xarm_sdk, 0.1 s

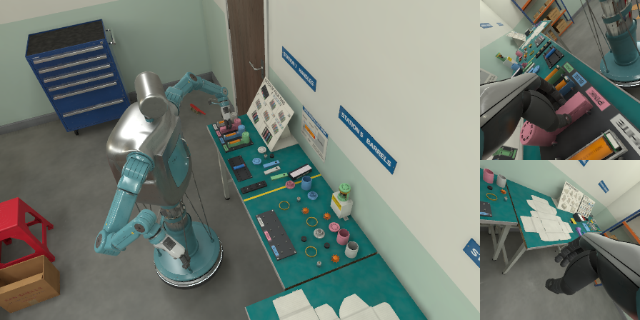R 287 -522 330, 1 0 -100, 91 -42 1, 38, tips 15 20 125, 21 73 125, 4 73 125. L 220 597 50, 0 -2 -100, -50 87 -1, 18, tips 15 -30 124, 21 -63 125, 4 -63 125. Base. Camera 712 -1126 1536, -17 68 -71, 98 17 -7
right.set_servo_cartesian([286.9, -521.7, 330.1, 179.6, -0.3, 65.0])
right.set_gripper_position(337)
right.move_thumb(15.1, 20.3, 124.5)
right.move_index(21.3, 73.4, 125.5)
right.move_middle(4.4, 73.5, 124.9)
left.set_servo_cartesian([220.1, 596.6, 50.1, -179.2, -0.6, -150.0])
left.set_gripper_position(162)
left.move_thumb(14.8, -29.7, 124.0)
left.move_index(21.1, -62.8, 125.1)
left.move_middle(4.2, -63.2, 125.1)
base.move(0.0, 0.0, 0.0)

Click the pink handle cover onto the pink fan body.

right.set_servo_cartesian([287.4, -520.7, 330.1, 179.7, -0.3, 65.0])
right.set_gripper_position(338)
right.move_thumb(15.5, 19.5, 124.6)
left.set_servo_cartesian([218.3, 597.7, 41.1, -179.3, -0.7, -149.9])
left.set_gripper_position(29)
left.move_thumb(17.9, -59.7, 112.1)
left.move_index(20.2, -43.9, 117.8)
left.move_middle(4.8, -52.7, 120.2)
base.move(0.2, 0.1, 0.0)
